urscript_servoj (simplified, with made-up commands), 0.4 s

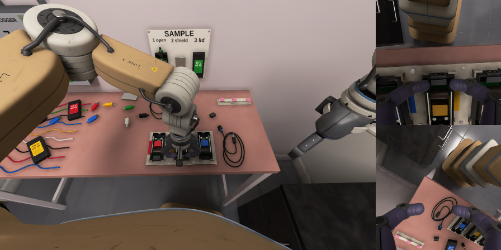R joints 134 35 -111 131 -71 30 55, 291 -234 206, 0 0 -100, -64 77 0, 42, tips 0 -30 131, 0 29 131. L joints 96 0 -111 102 -69 3 111, 305 68 20, -2 2 -100, -17 98 2, 29, tips 0 25 129, 0 -21 129. Torso joints 604. Base. Head 9 54. Camera 89 10 526, 58 9 -81, 16 -99 0
right: servoj([2.3351, 0.6136, -1.9329, 2.2949, -1.2348, 0.5194, 0.9626])
right: rq_move(169)
right: set_thumb([0.000, -0.030, 0.131])
right: set_index([0.000, 0.029, 0.131])
left: servoj([1.6762, -0.0084, -1.9353, 1.7727, -1.2044, 0.0506, 1.9419])
left: rq_move(196)
left: set_thumb([0.000, 0.025, 0.129])
left: set_index([0.000, -0.021, 0.129])
set_torso([0.604])
set_base([0.000, 0.000, 0.0000])
set_head([0.1558, 0.9423])

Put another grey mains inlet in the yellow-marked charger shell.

left: servoj([1.6890, -0.0052, -1.9233, 1.7818, -1.2134, 0.0625, 1.9480])
left: rq_move(182)
left: set_thumb([0.000, 0.027, 0.130])
left: set_index([0.000, -0.025, 0.132])
